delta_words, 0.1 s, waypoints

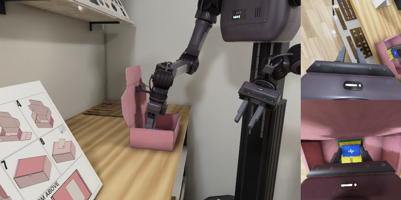R -1 303 879, -24 97 5, 20 0 98, 57. L 291 204 683, -53 77 -35, -74 -22 63, 32. Base. Camera 1137, 0 20 98, 100 -2 0

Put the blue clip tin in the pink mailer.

R up 1 tipaway 0 open 11 L left 1 tipaway 0 B500500500
